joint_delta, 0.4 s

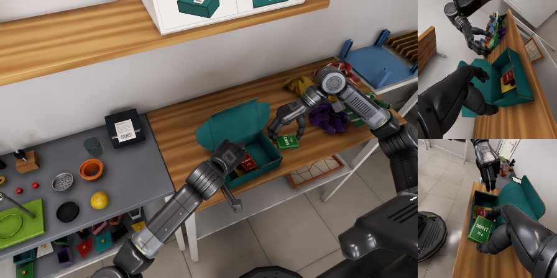R joints 87 44 -54 90 109 -89 -18, 485 -161 133, -23 8 -97, 34 94 0, 64, tips 15 7 124, 24 85 125, 7 86 125, -10 43 56, -22 42 51. L joints 86 46 -63 120 72 -56 -6, 492 52 128, 46 -14 -88, -23 94 -27, 70, tips 15 -4 125, 24 -89 126, 6 -89 126, -10 -40 66, -21 -39 59. Torso joints 202. Base. Camera 135 305 833, 53 -27 -81, -44 -90 1

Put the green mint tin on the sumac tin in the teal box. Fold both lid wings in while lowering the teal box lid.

R503358462428470508443485t503535494i499483498m499483497r500500500l500500500 L437565550495433591607501t500500500i500500500m500500500r500500499l500500500 B500500500
